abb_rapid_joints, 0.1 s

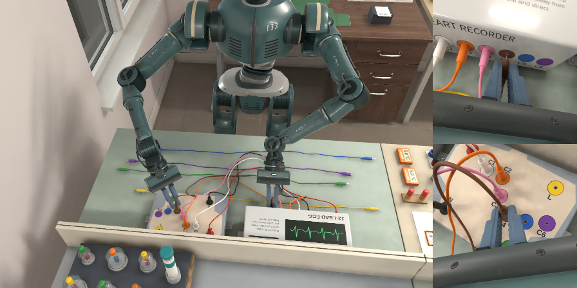R joints 60 45 -73 74 84 -41 -20, 625 -224 74, 49 43 -76, 66 -75 0, 11. L joints 83 22 -124 92 19 -59 -69, 578 102 45, 77 1 -64, 1 -100 -2, 10. Torso joints 489. Base. Camera 1301 48 1145, -66 -12 -74, -13 99 -4
T_ROB_R: MoveAbsJ [60.0,44.8,-73.1,74.3,84.2,-40.9,-20.0], vmax, fine, tool0;
T_ROB_R: g_MoveTo 10.7;
T_ROB_L: MoveAbsJ [82.6,21.7,-123.5,92.2,19.3,-59.0,-68.7], vmax, fine, tool0;
T_ROB_L: g_MoveTo 10.2;
Set_torso [489.1];
Set_base [0.0,0.0,0.0];

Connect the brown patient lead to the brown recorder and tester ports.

T_ROB_R: MoveAbsJ [59.5,44.1,-73.1,73.1,84.3,-40.6,-20.8], vmax, fine, tool0;
T_ROB_R: g_MoveTo 0.0;
T_ROB_L: MoveAbsJ [82.5,21.4,-123.3,90.6,19.5,-57.8,-69.1], vmax, fine, tool0;
T_ROB_L: g_MoveTo 0.5;
Set_base [0.2,0.0,0.0];
